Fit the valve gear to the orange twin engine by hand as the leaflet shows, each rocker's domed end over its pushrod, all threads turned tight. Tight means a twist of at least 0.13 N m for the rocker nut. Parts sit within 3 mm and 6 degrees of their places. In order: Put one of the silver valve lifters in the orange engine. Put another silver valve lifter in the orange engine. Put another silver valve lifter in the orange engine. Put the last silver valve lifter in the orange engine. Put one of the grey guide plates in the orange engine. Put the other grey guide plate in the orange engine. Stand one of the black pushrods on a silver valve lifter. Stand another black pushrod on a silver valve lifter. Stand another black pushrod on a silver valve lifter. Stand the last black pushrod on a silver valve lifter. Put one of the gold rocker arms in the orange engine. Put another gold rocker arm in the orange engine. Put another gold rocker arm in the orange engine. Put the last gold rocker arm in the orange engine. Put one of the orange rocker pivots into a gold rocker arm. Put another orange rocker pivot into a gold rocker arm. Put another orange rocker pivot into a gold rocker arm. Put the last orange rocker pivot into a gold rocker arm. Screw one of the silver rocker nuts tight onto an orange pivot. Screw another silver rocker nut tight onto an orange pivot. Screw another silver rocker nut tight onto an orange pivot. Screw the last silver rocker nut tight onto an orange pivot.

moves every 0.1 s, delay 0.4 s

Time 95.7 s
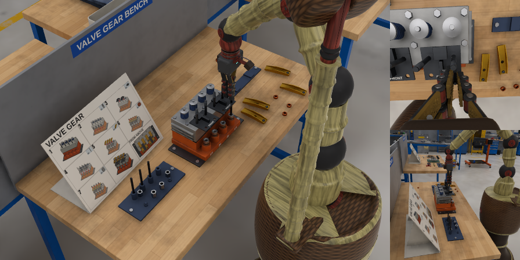C547 R523818598503600497558501581008e564680532

hold
hold
R501496499
R501490499
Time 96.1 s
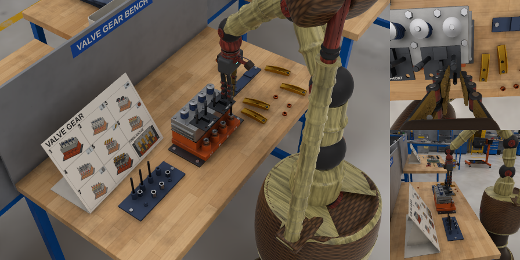C547 R523818598503600497558501581020e565680532

R502485498
R507483493
R511485486
R507490474
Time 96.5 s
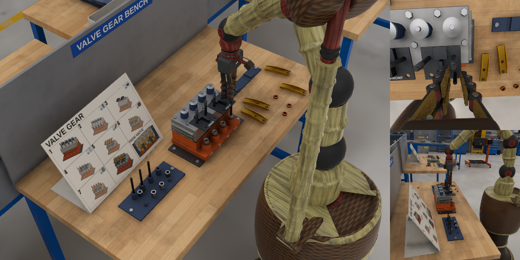C547 R523817597503600497558501581020e565680532

R498495464
R484500457
R472503456500500500500
R465506457500500501500
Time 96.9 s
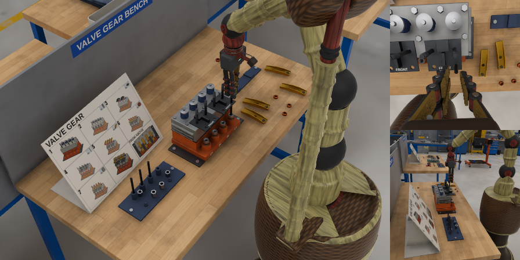C547 R526812594502600497558501581020e568677527

R462507458
R461507460
R460507460
R459508462500500502500
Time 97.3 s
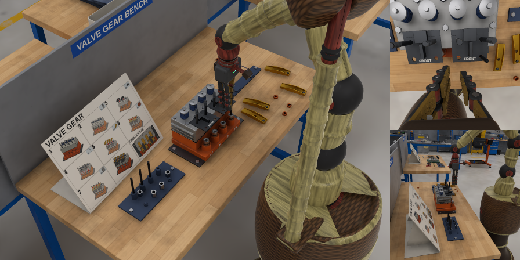C547 R519812577503600498558500581020e569675518

R458508463
R457507465
R455507467
R454508468
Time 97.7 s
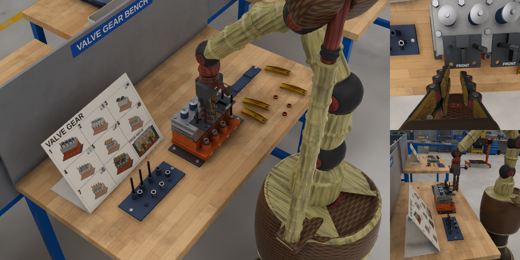C547 R503816561503600499558499581020e564676514

R453508470500500502500
R452507472
R452507474
R452506478
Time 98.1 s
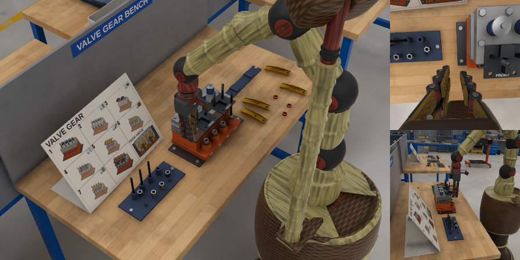C547 R488819548502600500558499581020e555678512

R454506482
R462504487
R472503491
R484501495
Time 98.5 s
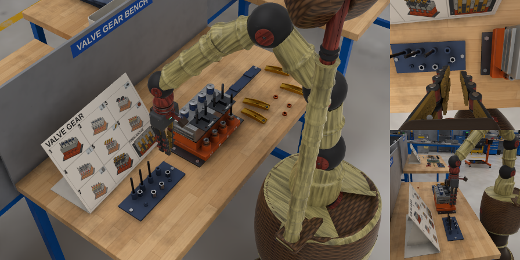C547 R466823535501600501558499581020e543683511

R493499498
R498498500
hold
hold
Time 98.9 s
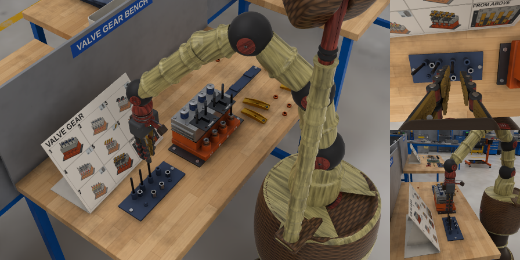C547 R452825530501600500558499581020e532688510

R501500500
R501505500
R501511500
R501515500
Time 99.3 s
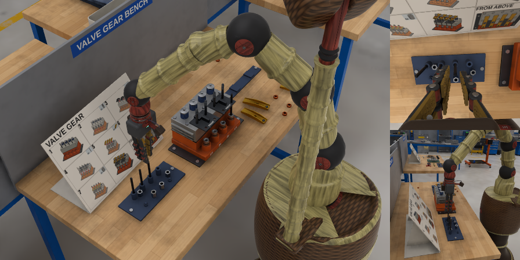C547 R451825530501600500558500581020e530689510

R501516501
R502514500
R502512500
hold
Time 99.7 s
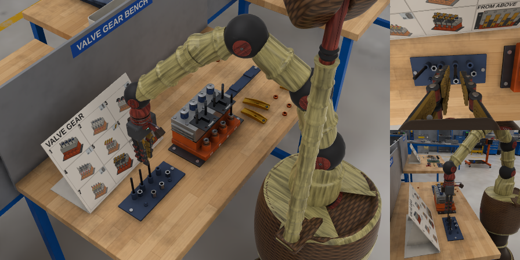C547 R451829530501600500558500581020e529690510

R501501500
hold
hold
R502498500500500501480
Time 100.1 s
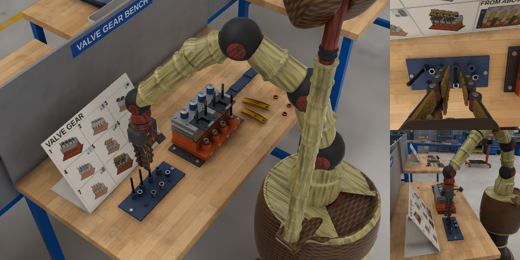C547 R451834530501600500558500581020e526693511

hold
hold
R501498500
hold
hold
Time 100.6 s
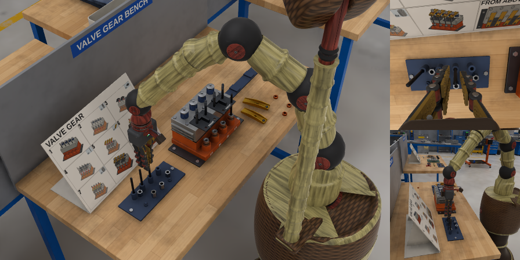C547 R451835530500600500558500581020e525693511

hold
hold
hold
hold
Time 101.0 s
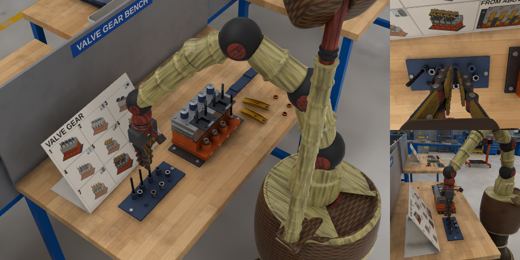C547 R451835530500600500558500581008e526693511

R501497500
R501495500
R501490500
R502484500
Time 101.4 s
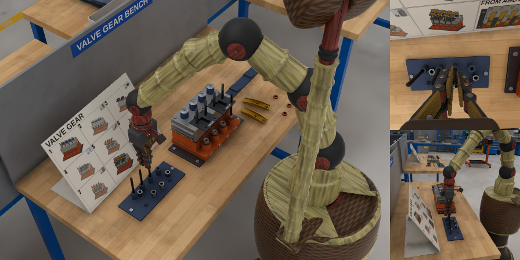C547 R451835530500600500558500581006e526693511

R504480500
R508478501
R517479504
R531481508500500499500
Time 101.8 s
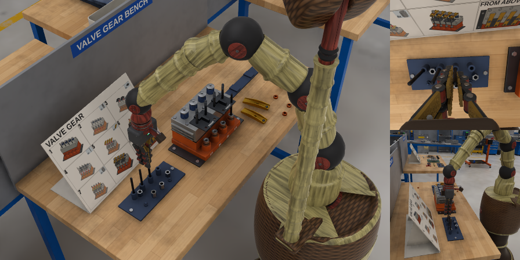C547 R450834530500600500558500581006e526692511

R543482511
R550480514
R552478516
R553477518
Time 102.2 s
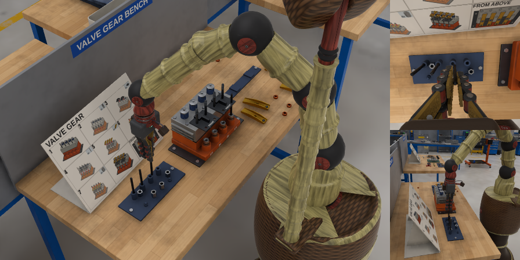C547 R455825531499600500558500581006e532688510

R552475520
R551474521
R550473523
R549473525
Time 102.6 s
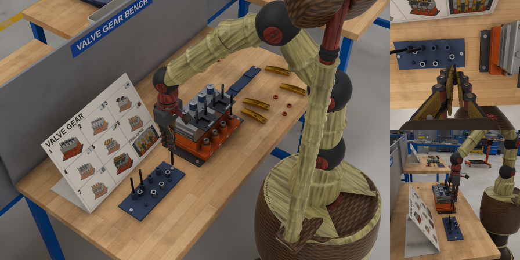C547 R474818537499600500558501581006e548680510

R547474528
R545476533
R539479540
R533483547
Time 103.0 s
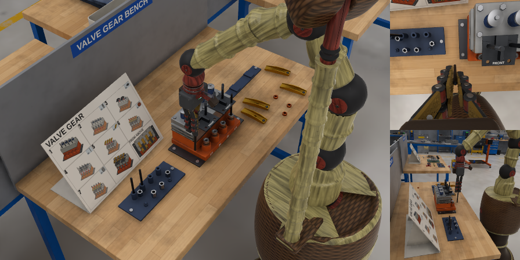C547 R494808546499600499558501581006e565674507

R525489552
R517495555
R510498551
R506500542
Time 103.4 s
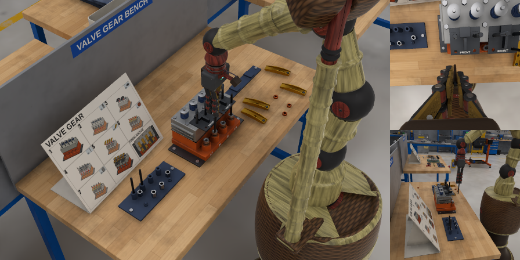C547 R508800558499600499558501581006e577672504

R503501529
R501500516
R500499507
hold
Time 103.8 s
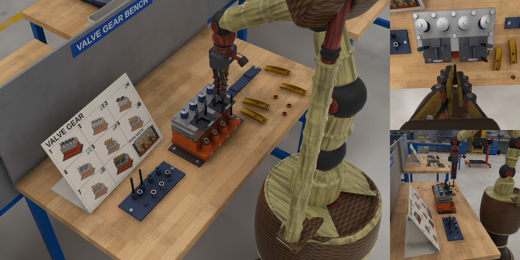C547 R515797578500600498558502581006e574673511

hold
hold
R501500500500500499500
R501501499
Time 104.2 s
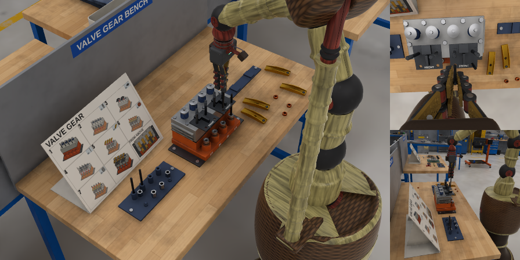C547 R515798586500600499558501581006e571674516

R501502499500499499500
R501503499499499499500
R501503499
R501504499500500499500
R502503499
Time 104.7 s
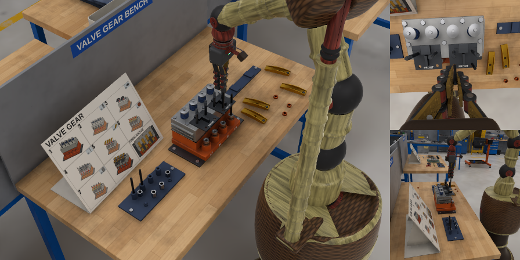C547 R515799587501600500558500581006e571674517

R502504499
R501503500
R501503500
R501501500
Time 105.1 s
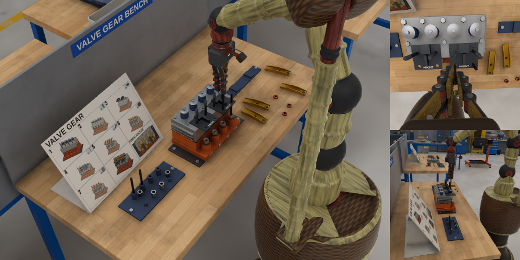C547 R515800586502600499558500582006e569674518

hold
R502499499
hold
hold
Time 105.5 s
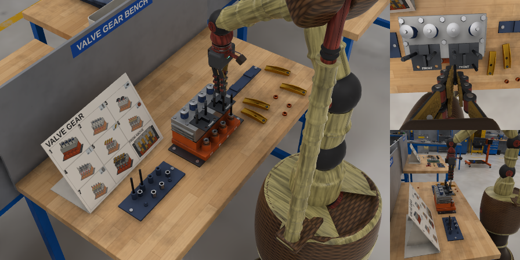C547 R515802586503600499558499582006e569675518

R501504500
R501510500
R501516500
R501518500
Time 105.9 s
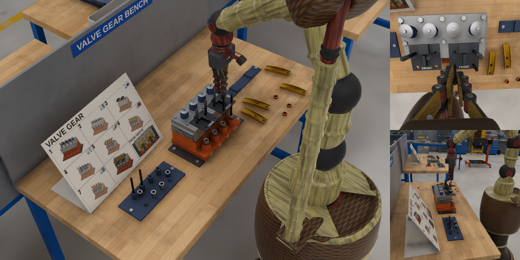C547 R515803586503600499558499582006e569675518

R501520499
R501520499
R501518499
R501514499
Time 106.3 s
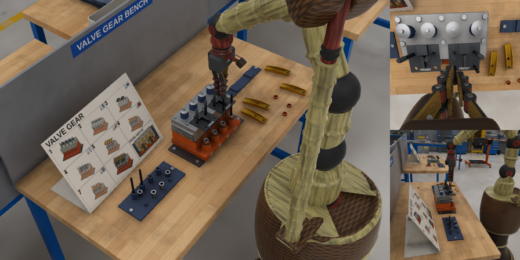C547 R515807586503600499558499582006e567676520

R501509500
R502505500
R501502500
hold
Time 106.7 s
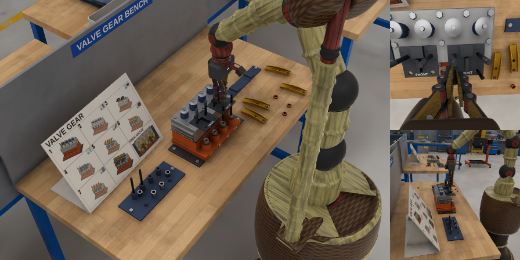C547 R515815586503600499558499582006e564678524

R501499499
hold
hold
R501499500500500500513
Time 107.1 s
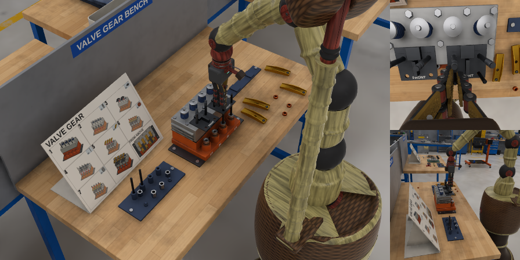C547 R515818586503600499558499582006e563679525

hold
hold
hold
hold
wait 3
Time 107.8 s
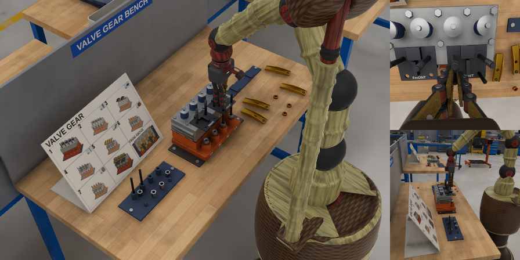C547 R515818586503600499557499582006e563679525

R501497499
R501496499
R501491499
R501486500
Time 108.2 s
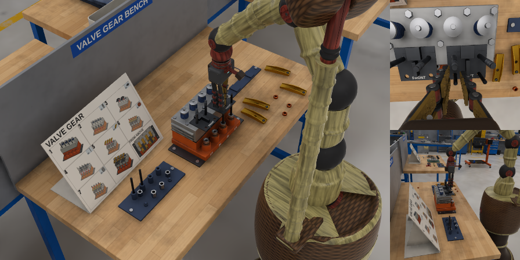C547 R515819586503600499558499582020e563679525

R505482496
R512484490
R509488480
R496493469
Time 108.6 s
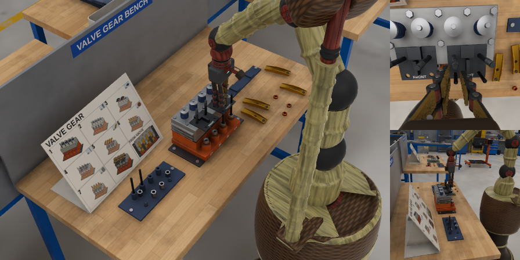C547 R515817586503600499558499582020e564679525

R479497461
R466501459499500501500
R458504460
R455505462
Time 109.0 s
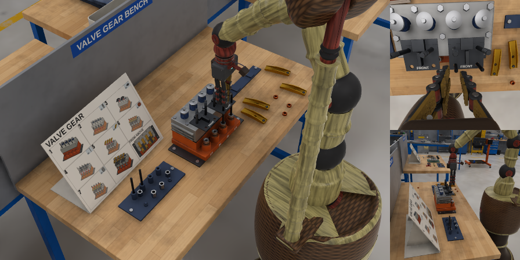C547 R518812582503600500558499582020e568676519

R454505463500500501500
R453505464
R453506464
R452506465499500502500
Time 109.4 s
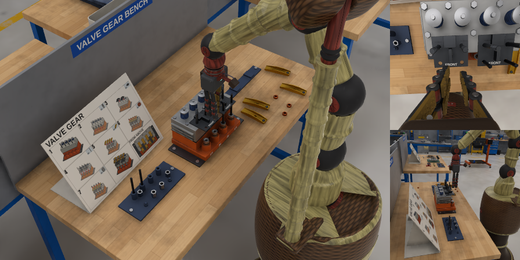C547 R507812567502600500558499582020e566675514

R452507466
R452507467
R452507466
R451507466499500502500
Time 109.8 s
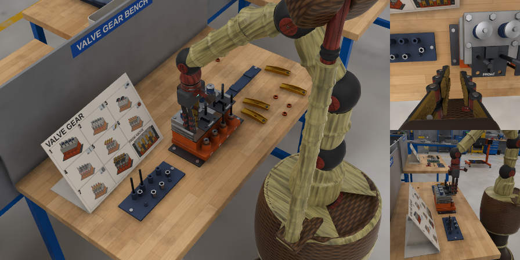C547 R488814552503600501558498582020e557678512

R452508467
R454509468
R460510472
R468510477
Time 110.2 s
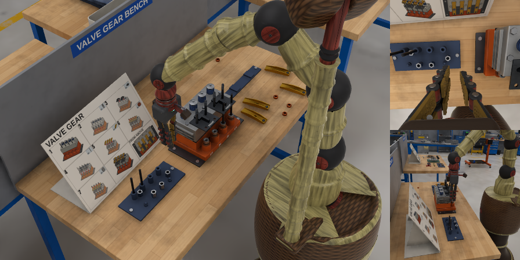C547 R469818538502600501558498582020e545682510

R479508485
R489505493
R497502498
hold
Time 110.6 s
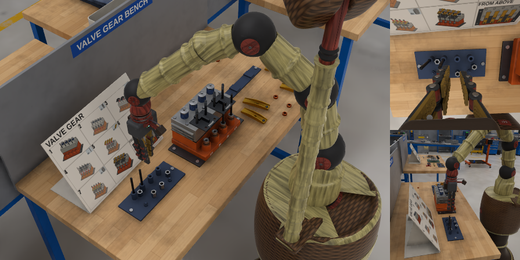C547 R450822525501600500558499582020e532688507

hold
hold
hold
R501506500
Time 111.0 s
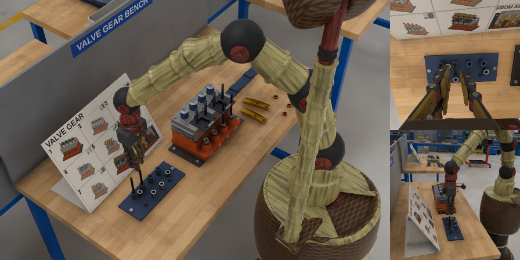C547 R444825521501600500558500582020e527691506

R501512500
R501517500
R501515501
R502514500
R502511500
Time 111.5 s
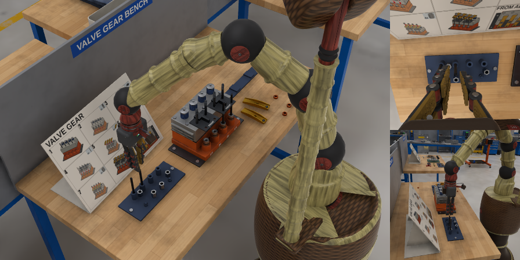C547 R444826521500600500558500582020e526691506

R502506500
R501501500
hold
hold
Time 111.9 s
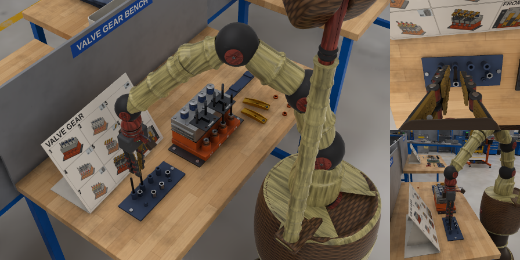C547 R444833521501600500558500582020e523694507

R502498500500500501480
hold
hold
hold
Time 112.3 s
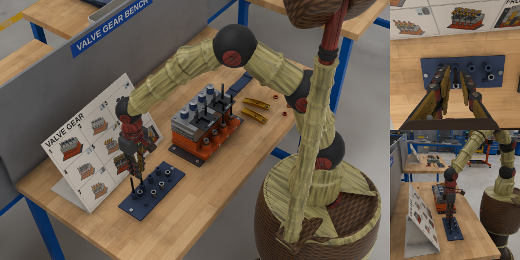C547 R444835521500600500558500582020e522695507

hold
hold
hold
hold
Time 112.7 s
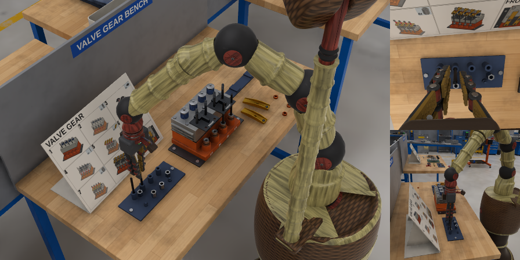C547 R444835521500600500558500582016e523695507

hold
hold
R501497500
R501496500
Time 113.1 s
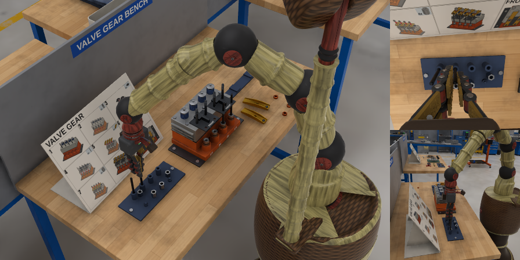C547 R444835521500600500558500582007e522695507

R501491500
R501486500
R503480500
R506477501
R513475503
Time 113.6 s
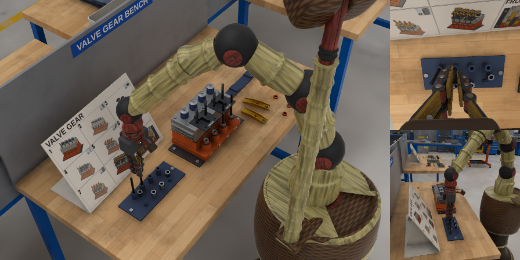C547 R444834521500600500558500582006e523695507

R525476507500500499500
R536476511
R543475515
R545473520
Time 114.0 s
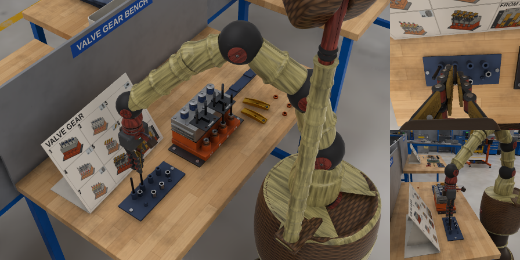C547 R445828521499600500558501582006e526692507

R546473524
R544474527
R543475530
R541476533
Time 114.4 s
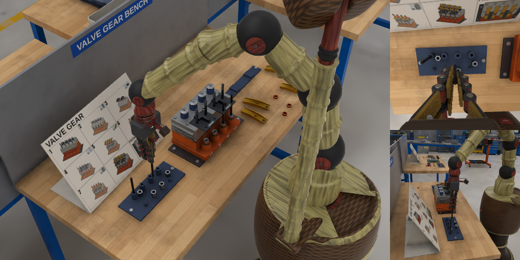C547 R455820524500600500558500582006e539684507

R540477536
R538478538
R537478540
R536479542
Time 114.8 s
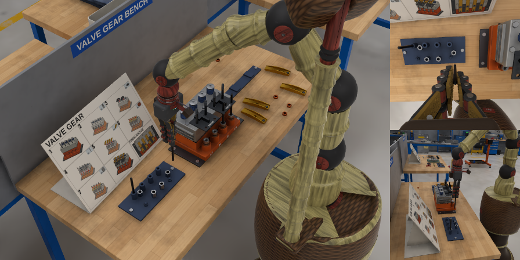C547 R474809536499600499558501582006e555677507

R536481543501500498500
R535485543
R534490542
R529497535
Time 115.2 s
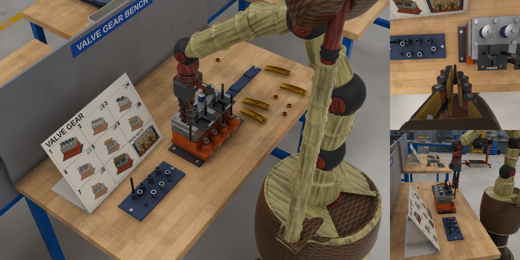C547 R489800551499600499558501582006e566674508

R522505526
R513509516
R506508507
R502504502
